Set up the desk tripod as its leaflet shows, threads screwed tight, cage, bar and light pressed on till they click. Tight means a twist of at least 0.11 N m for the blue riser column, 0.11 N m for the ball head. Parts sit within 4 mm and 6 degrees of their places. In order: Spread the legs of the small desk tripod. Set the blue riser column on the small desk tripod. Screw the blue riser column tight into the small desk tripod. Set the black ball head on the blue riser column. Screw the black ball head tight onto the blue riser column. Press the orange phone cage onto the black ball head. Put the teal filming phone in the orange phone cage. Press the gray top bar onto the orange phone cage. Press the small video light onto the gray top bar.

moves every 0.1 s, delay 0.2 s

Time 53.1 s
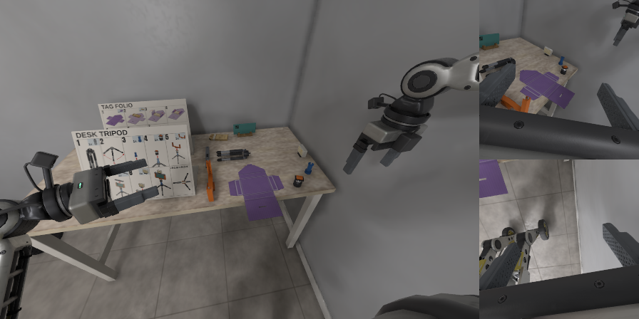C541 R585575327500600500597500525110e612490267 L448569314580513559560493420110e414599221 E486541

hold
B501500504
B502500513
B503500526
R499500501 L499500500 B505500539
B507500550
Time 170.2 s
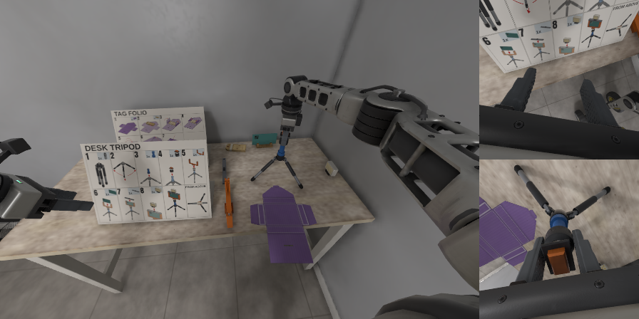C541 R545595387500600500554500584036e567535318 L403584306521586547591500459060e383571218 E486541

R500504500500552500500
R500504500500552500500
R500504500500552500500
R500504500500553500500
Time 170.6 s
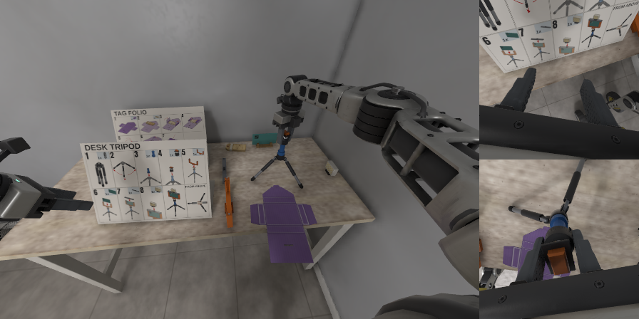C541 R545595387500600500595500531036e567534318 L403584306521586547591500459060e383571218 E486541

R500504500500553500500e499499501
R500504500500552500500e499498501
R500504500500552500500
R500504500500552500500
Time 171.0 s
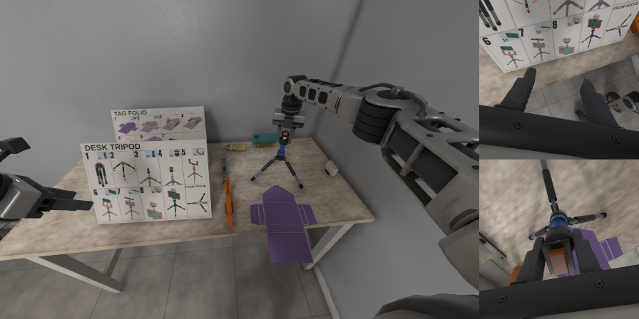C541 R545595387500600500584500446036e567533319 L403584306521586547591500459060e383571218 E486541

R500504500500552500500
R500504500500552500500
R500504500500552500500e501498499
R500504500500552500500
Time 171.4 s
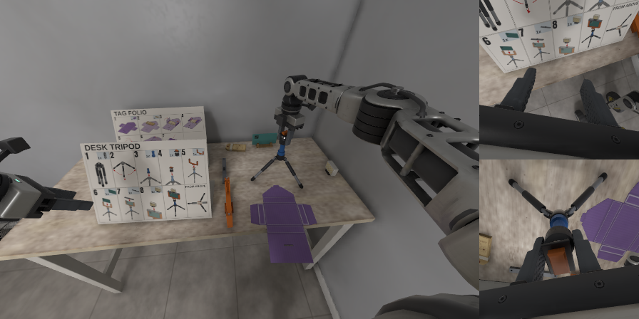C541 R545595387500600500530500405036e567534318 L403584306521586547591500459060e383571218 E486541

R500504500500552500500
R500504500500552500500
R500504500500552500500
R500504500500549500500
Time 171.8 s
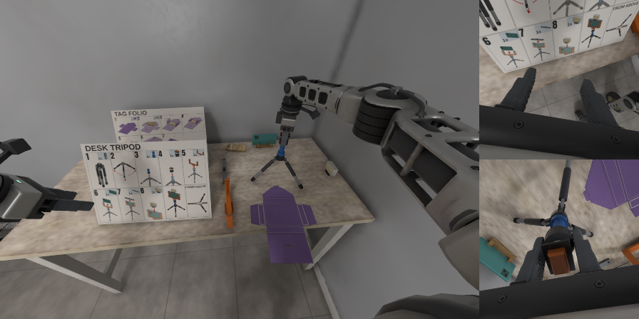C541 R545596387500600500446500416036e567534318 L403584306521586547591500459060e383571218 E486541

R500504500500531500500
hold
hold
hold
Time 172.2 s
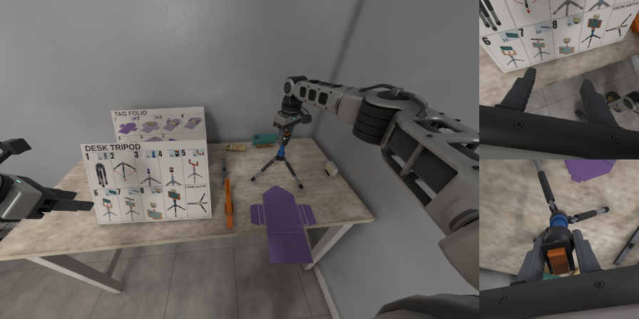C541 R545596387500600500419500442036e567534318 L403584306521586547591500459060e383571218 E486541

R500503500500500500521
hold
R500502500
R500499500500496500500
R500497500500478500500e499496501
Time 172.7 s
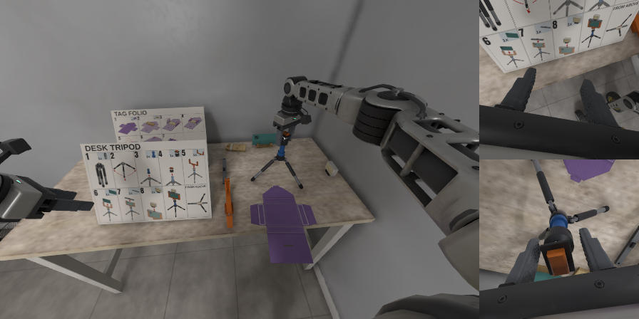C541 R545596387500600500419500442057e567534318 L403584306521586546591500459060e383571217 E486541

R500498500500458500500
R499499500500449500500
R500500500500448500500
R500500500500448500500
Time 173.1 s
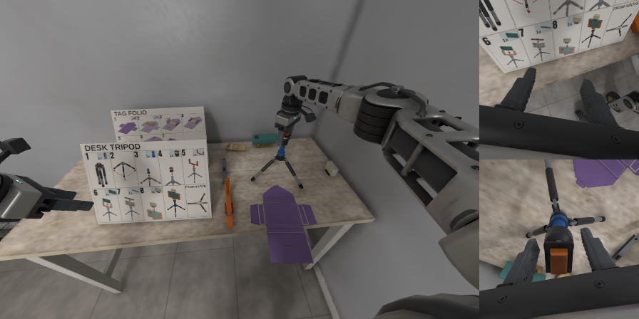C541 R545595387500600500450500414057e567534318 L403584306521586546591500459060e383571217 E486541

R500500500500448500500e500498500
R500500500500448500500
R500500500500448500500
R500500500500448500500
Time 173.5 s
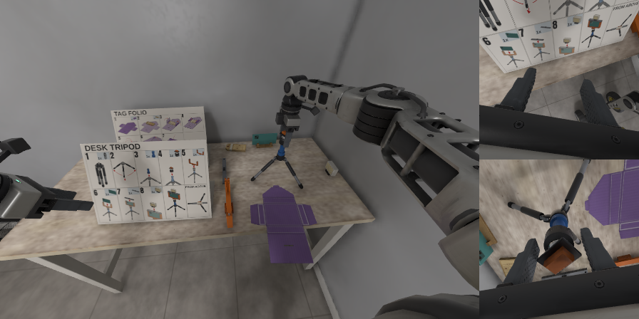C541 R545595387500600500526500403057e567533318 L403584306521586546591500459060e383571217 E486541

R500500500500448500500
R500500500500448500500
R500501500500448500500e499498501
R500501500500448500500
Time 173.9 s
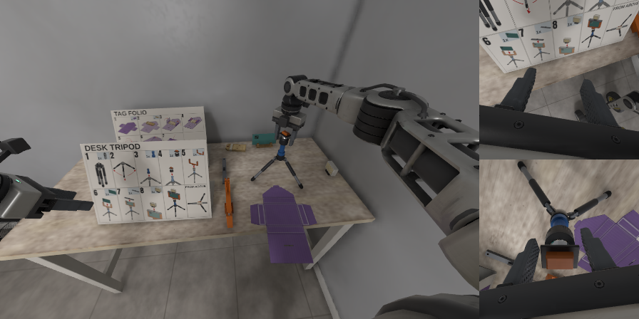C541 R545595387500600500586500450057e568535318 L403584306521586546591500459060e383571217 E486541

R500499500500448500500
R500500500500448499500
R500500500500452500500
R500500500500470500500
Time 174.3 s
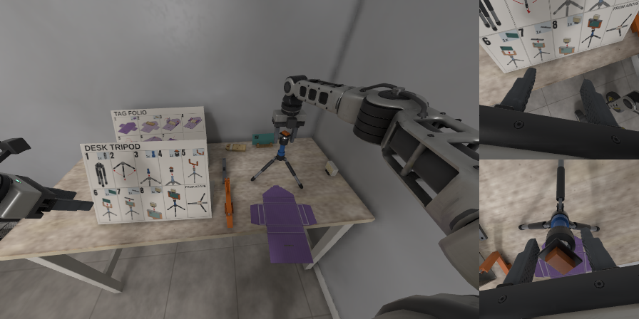C541 R545595387500600500597500526057e567534318 L403584306521586546591500459060e383571218 E486541

hold
R500500500500498500500
hold
hold
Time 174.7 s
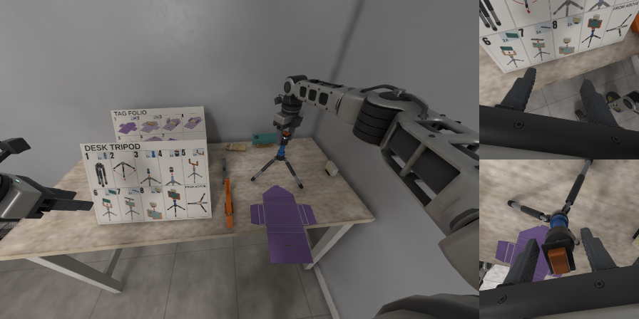C541 R545595387500600500581500559057e568535318 L403584306521586546591500459060e383571217 E486541

R499500500500501500475
hold
R500500500500500500500
hold
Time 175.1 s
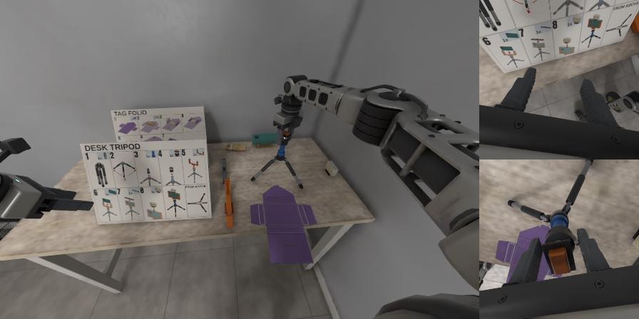C541 R545595387500600500581500558035e567535318 L403584306521586546591500459060e383571217 E486541

R500500500500504500500
R500501500500522500494e499497501
R500502500500542500500
R500503500500552500500
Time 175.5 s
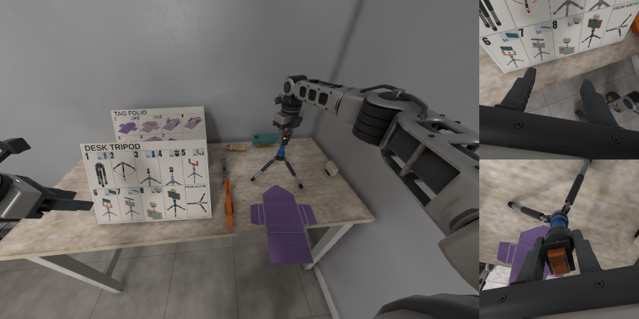C541 R545595387500600500589500546036e567534318 L403584306521586547591500459060e383571218 E486541

R500504500500554500500
R500505500500554500500
R500506500500554500500e500499499
R500506500500554500500
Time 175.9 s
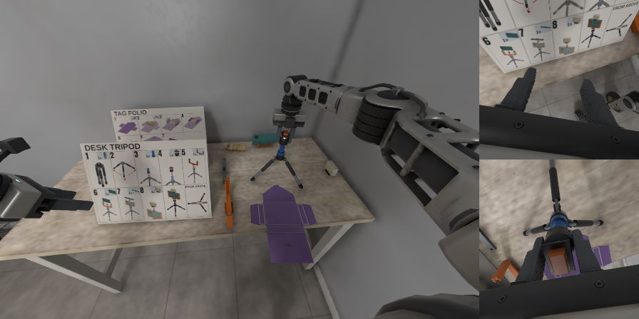C541 R545595387500600500591500460036e567534319 L403584306521586547591500459060e383571218 E486541

R500506500500554500500
R500506500500554500500
R499506500500550500500
R499506500500531500500
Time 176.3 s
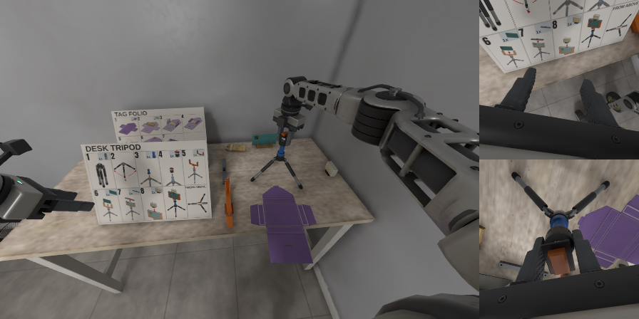C541 R545596387500600500543500410036e567534319 L403585306521586547591500459060e384572218 E486541

R500505500500512500500
hold
hold
R500501501500500500500
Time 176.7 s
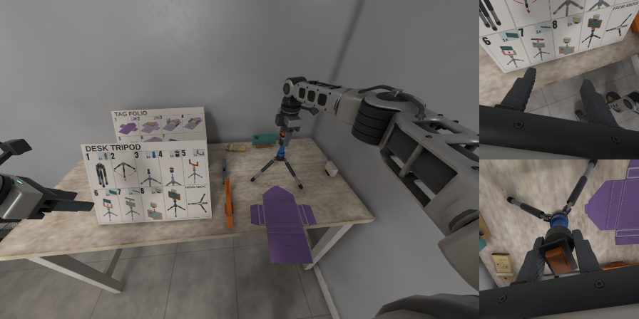C541 R545596387500600500517500401035e567535318 L403585306521586547591500459060e384572217 E486541

hold
hold
hold
R500500500
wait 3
R500500500500500500523
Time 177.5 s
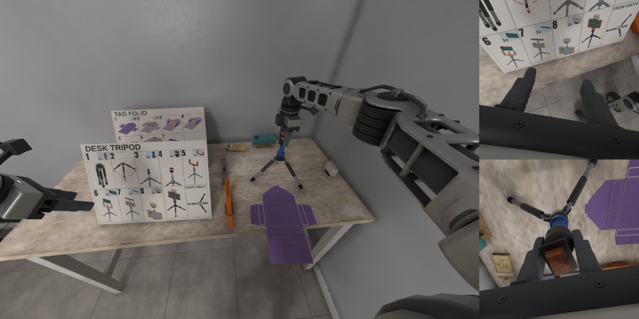C541 R545596387500600500517500401035e567535318 L403585306521586547591500459060e384572217 E486541

hold
hold
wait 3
R500488500
R501474500
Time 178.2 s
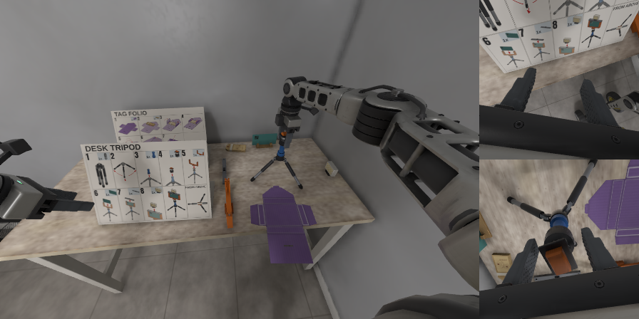C541 R545596387500600500517500401058e567535318 L403585306521586546591500459060e384572217 E486541

R501461500
R499456498500498500500
R490463486500491500500
R482477472500485500500
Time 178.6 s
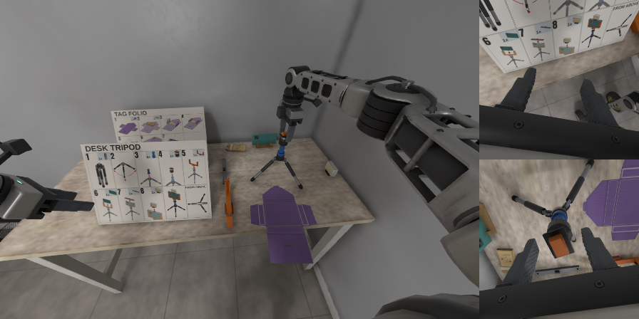C541 R545581386500600501518500402058e569528318 L403585306521586546591500459060e384572217 E486541

R477496465500482500500e526495493
R474511463499481500500e520500493
R472519464499481500500e512503496
R473521467499481500500e508506497
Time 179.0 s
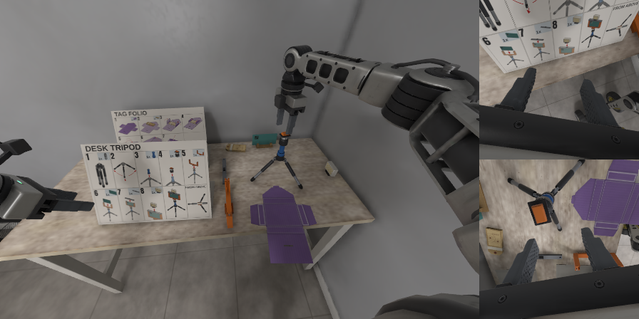C541 R535578372501600501542501409058e579525315 L403585306521586547591500459060e383572217 E486541

R474521471499481501500
R475522473499481501500
R475523475500481500500
R475522477500481500500
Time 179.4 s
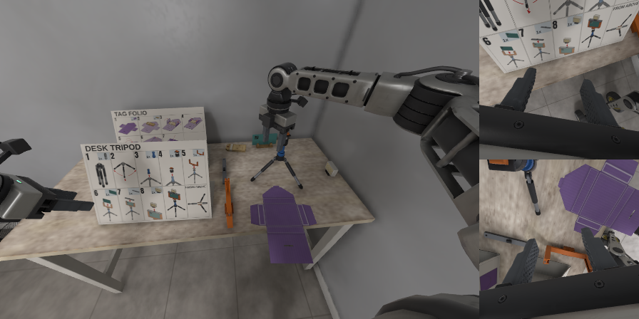C541 R526585361500600500564500423058e581528314 L403585306521586547591500459060e383572217 E486541

R476522479500481500500
R476522480499481500500
R476522482499481500500
R476523483500481501500
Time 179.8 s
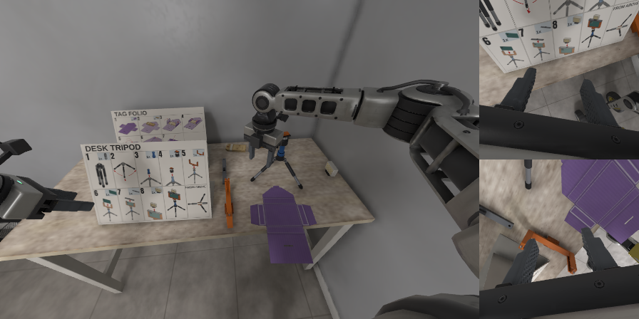C541 R515595350500600501583500445058e577533316 L403585306521586546591500459060e383572217 E486541

R475524485500481501500
R474525485500481500500e480510504
R474527487500481500500e477509504
R473530489500481500500
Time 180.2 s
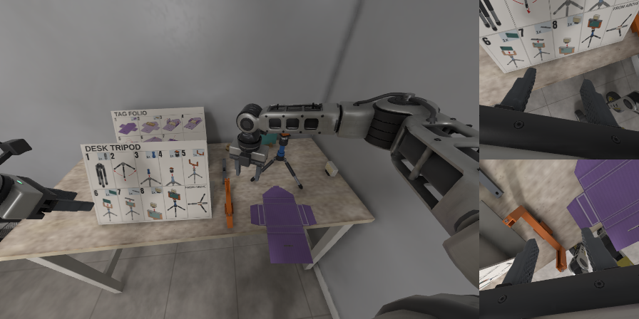C541 R504606343500600500596500471058e569538318 L403585306521586546591500459060e383572217 E486541

R473536492500482500500
R475540494500483500500
R484536497500486500500
R492528499500491501500
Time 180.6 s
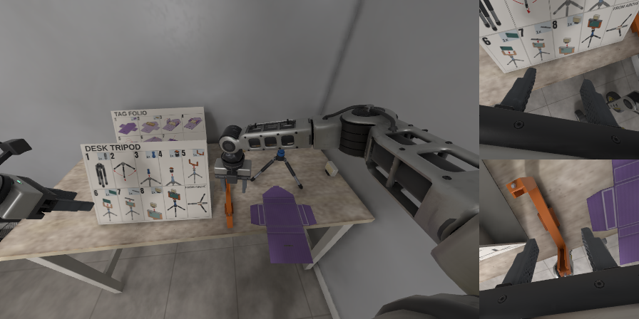C541 R491622338500600500600500502058e557546318 L403585306521586546591500459060e384572217 E486541

R498515500501496501500
R500505500
R500500500500500500500
hold
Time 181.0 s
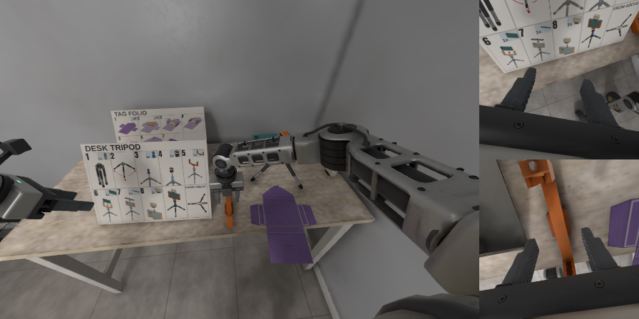C541 R489630338500600500599500511058e554550317 L403585306521586547591500459060e383572217 E486541

hold
R500509501
R501519501
R501524501
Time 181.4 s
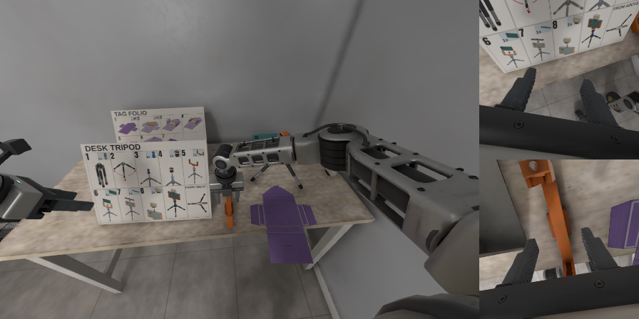C541 R489631338500600500599500511058e553551317 L403585306521586547591500459060e383572217 E486541

R500524501e491510497
R500521500
R500515500
R500508500
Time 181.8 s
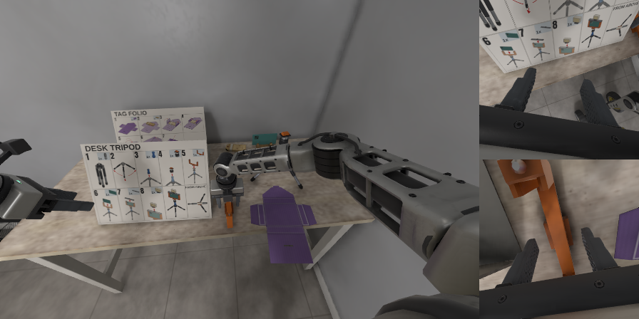C541 R489641338500600500599500511058e550556315 L403585306521586546591500459060e383572217 E486541

hold
hold
R500499500500500500460
R500499500500500500460
R500500500500500500460
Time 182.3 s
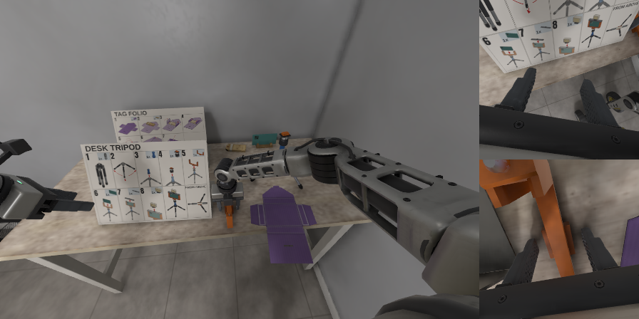C541 R489644338500600500599500511058e550557315 L403585306521586546591500459060e384572217 E486541

R500500500500500500467
hold
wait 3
R500488500500501500500
R500474501500502500500
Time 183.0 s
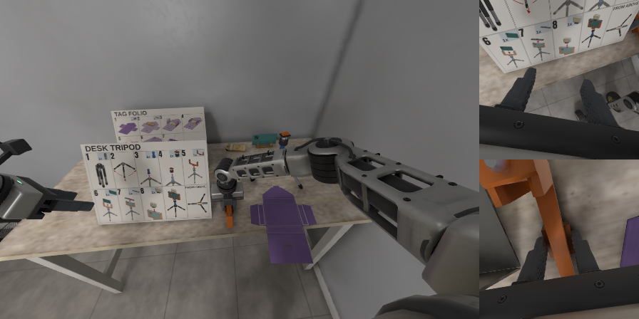C541 R489644338500600500599500511033e550557315 L403585306521586546591500459060e384572217 E486541

R502460504500505500500
R505453506500509500500
R508449510500512500500e515473506
R511450513499514500500e514472505
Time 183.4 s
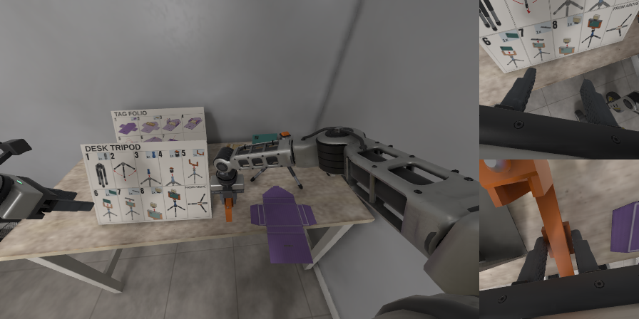C541 R491625340500600501600500501033e555549317 L403585306521586547591500459060e384572217 E486541

R515452517499516500500e515474503
R518454519500517499500e515477501
R519457520500518500500e514480500
R520462520500518500500e514482499
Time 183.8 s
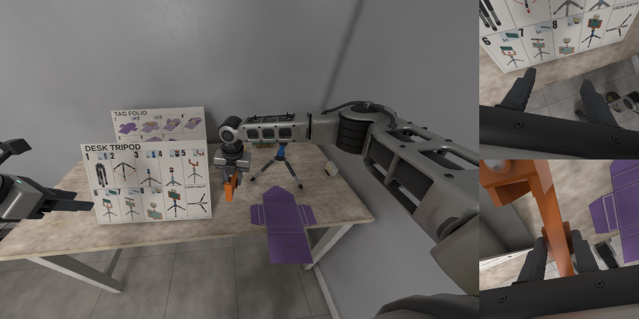C541 R496607347500600500598500479033e562538319 L403585306521586546591500459060e384572217 E486541

R522466521500518500500e512484500
R524468521500518499500e511484498
R525470521500518500500
R526472522500519500500
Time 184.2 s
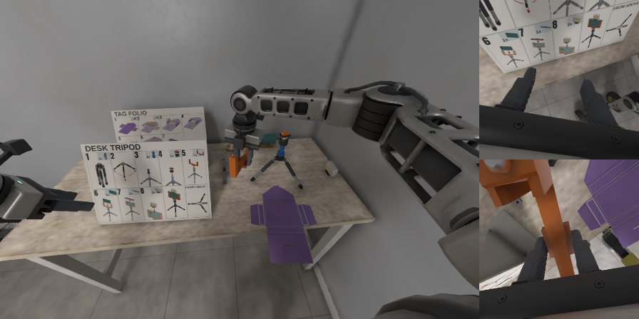C541 R506591356500600500589500453033e567530318 L403585306521586546591500459060e384572217 E486541

R527474523500519500500
R528476523500518500500
R530478524500518499500
R532480525500518499500
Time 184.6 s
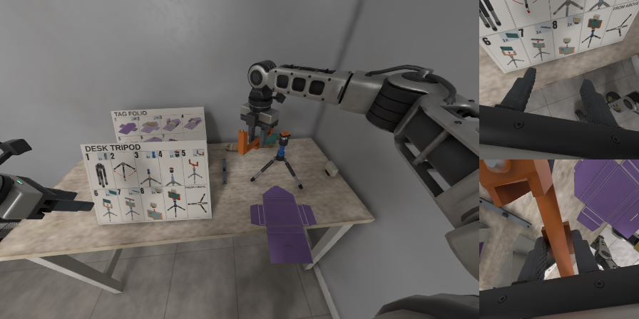C541 R518579366499600500572500430033e571526317 L403585306521586547591500459060e384572217 E486541

R535483527500518500500
R539487529501518500500
R540497529501518500500
R538507527500517499500
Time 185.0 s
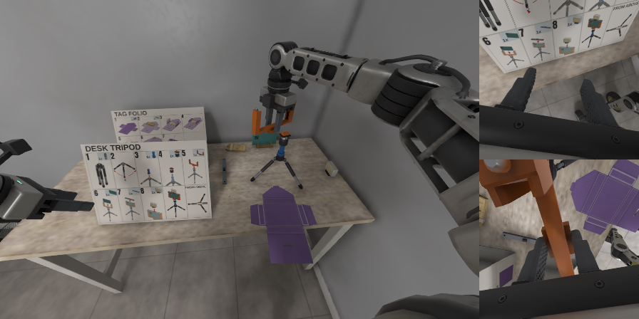C541 R533572378499600500550500413033e571524317 L403585306521586547591500459060e384572217 E486541

R526516519500513499500
R513519510501508499500
R505513503
R501505501
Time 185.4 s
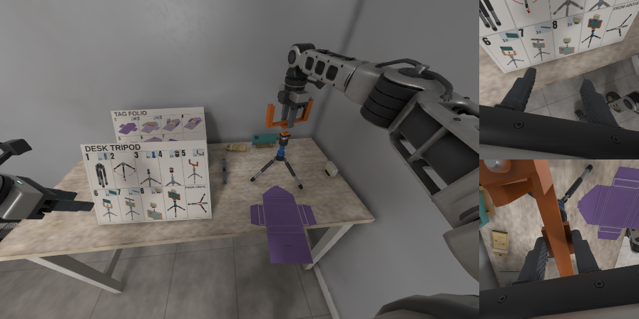C541 R545577386500600500531500405033e567527318 L403585306521586546591500459060e384572217 E486541

hold
hold
hold
hold
R499504499e501498500
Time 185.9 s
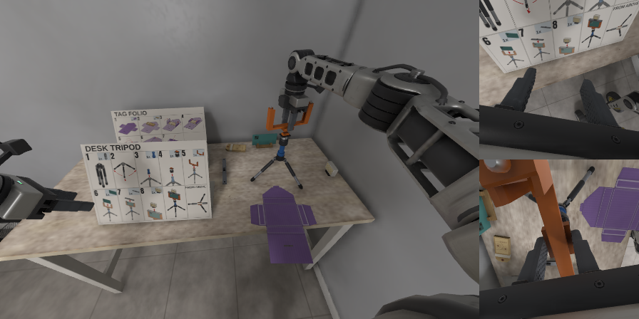C541 R545578387500600500531500405033e568527318 L403585306521586546591500459060e384572217 E486541

R499509499500499501500
R500512500
R500513500
R500513500
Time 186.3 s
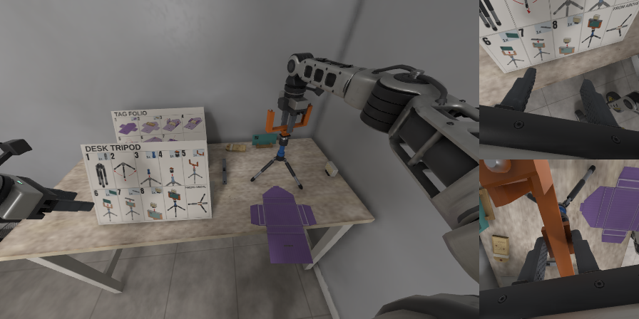C541 R545582386500600500532500405033e568528318 L403585306521586547591500459060e384572217 E486541

R500513500
R500513500
R500517500
R500518500
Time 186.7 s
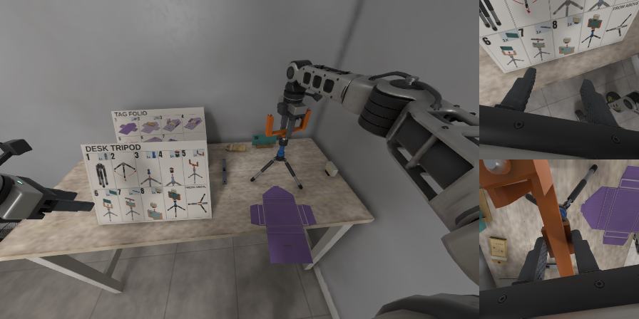C541 R545585387499600501532501405033e568530319 L403585306521586547591500459060e384572218 E486541

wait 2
R500512500
R500508500
R500504500
R500501500
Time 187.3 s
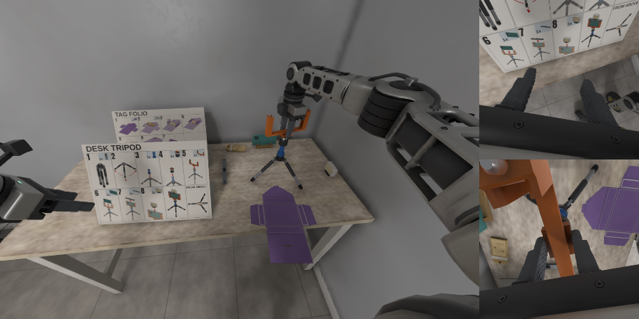C541 R545585387499600501532501405033e568530318 L403585306521586547591500459060e384572218 E486541

hold
R500501499500500500525
hold
R500500500
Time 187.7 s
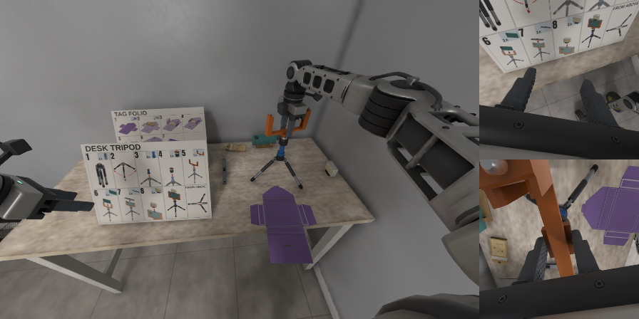C541 R545585387499600501532501405039e569530318 L403585306521586546591500459060e384572217 E486541

hold
hold
hold
R500486500
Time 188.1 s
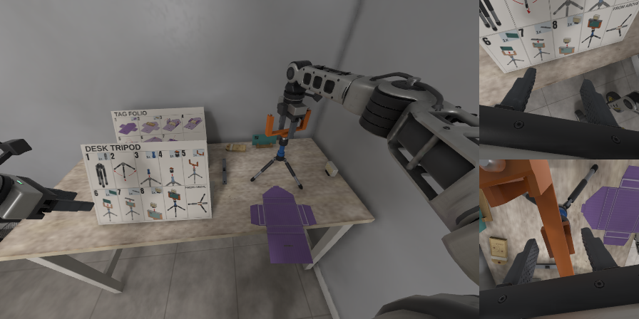C541 R545585386499600501532501405058e569530318 L403585306521586547591500459060e384572217 E486541

R500471500
R499460497501501500500
R497457492502501500500e511477495
R494460482504501501500e526478491
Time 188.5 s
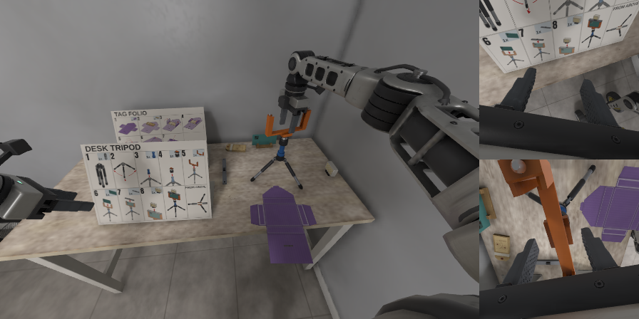C541 R545574386499600501531501405058e569525318 L403585306521586546591500459060e384572217 E486541

R490467471505502502500e536484487
R488472464506503502500e539490483
R485474460507503503500e536489481
R482478457509503503500e532492481
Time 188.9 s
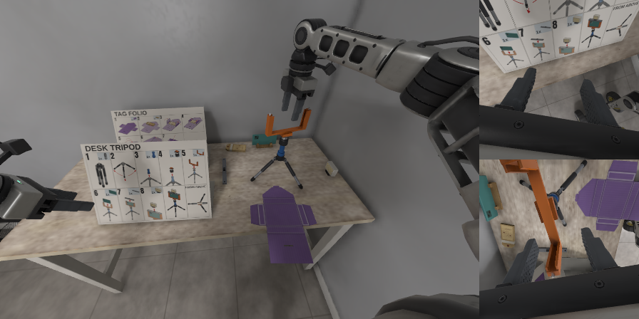C541 R541559375498600509529509405058e583518312 L403585306521586546591500459060e383572217 E486541

R479482455511504503500
R477487458513505504500
R476494462515506504500
R474503470516506504500
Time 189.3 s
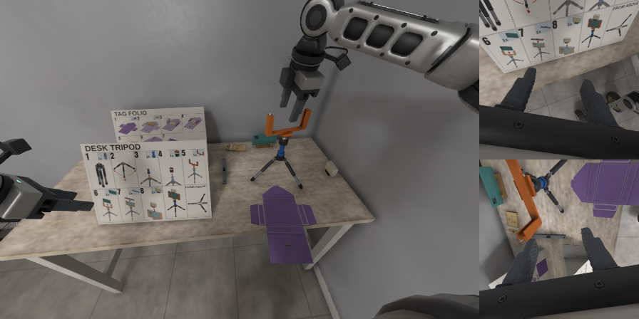C541 R531550354494595529521530407058e595515305 L403584306521586546591500459060e383572217 E486541

R474512479516506503500
R479517490514505503500
R486516499511504502500
R493511502506502501500
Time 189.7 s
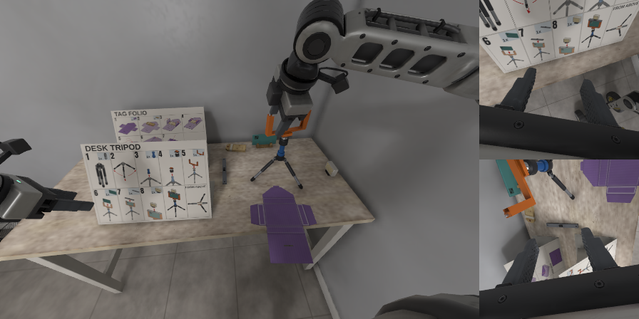C541 R522554346493587549512550414058e596516304 L403585306521586546591500459060e384572217 E486541

hold
hold
R500500500
R500500500
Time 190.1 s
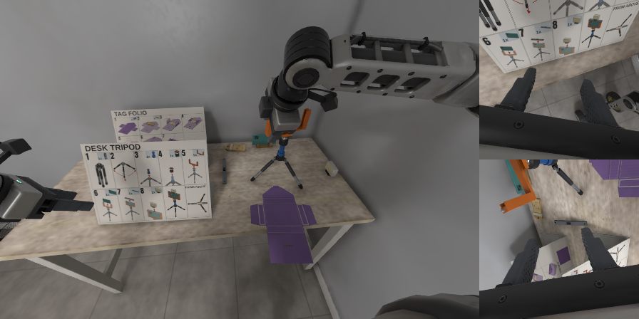C541 R520557347493584554510554417058e595517305 L403584306521586547591500459060e383571217 E486541

B501500506
B504500520
R499500500 B509500537
L499501500 B512501551
L499501500 B514501560
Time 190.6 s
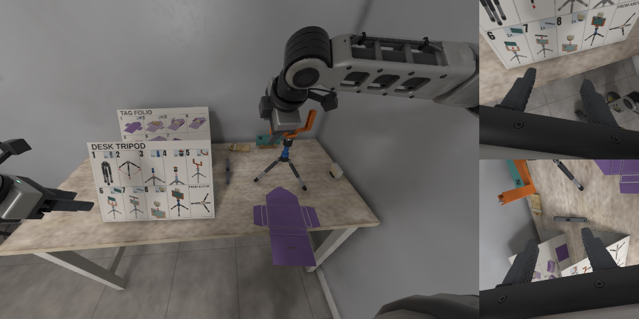C541 R520557347493584554510554417058e597517303 L403584306521586547591500459060e383572219 E486541

R499500500 L499500499 B515501564
B515501563
B513501557
B510500546
